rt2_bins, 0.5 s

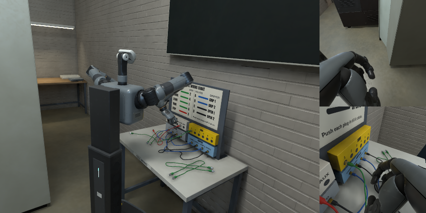R 466 -181 217, 42 -3 -90, -32 -94 -12, 13, tips 17 26 107, 26 67 109, 6 44 75, -13 40 66. L 374 418 223, 23 44 -87, 97 -4 24, 8, tips 17 -29 107, 25 -64 108, 6 -43 74, -13 -40 67. Base. Camera -934 -929 807, 81 51 -27, 55 -84 6

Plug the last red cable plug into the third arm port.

0 154 224 113 124 138 221 220 128 128 128 128 128 128 128 128 128 128 128 128 128 128 128 128 128 128 233 128 128 128 128 128 128 128 128 128 128 128 128 128 128 128
